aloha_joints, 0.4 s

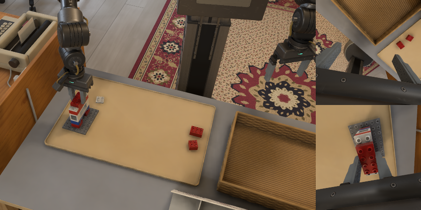R joints 105 59 -125 86 -69 9 -48, 504 -527 125, 0 0 -100, -27 -96 0, 30. L joints 138 11 -139 102 -44 39 -166, 527 162 333, 0 0 -100, 31 -95 0, 110. Torso joints 756. Camera 1373 -276 1087, -67 3 -74, -3 100 7
[2.410, 0.189, -2.432, 1.776, -0.769, 0.682, -2.898, 1.00, 1.839, 1.027, -2.182, 1.496, -1.201, 0.161, -0.839, 0.28, 0.756]

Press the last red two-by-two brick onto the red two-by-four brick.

[2.410, 0.187, -2.432, 1.773, -0.770, 0.684, -2.898, 1.00, 1.843, 1.029, -2.180, 1.501, -1.206, 0.160, -0.837, 0.40, 0.757]
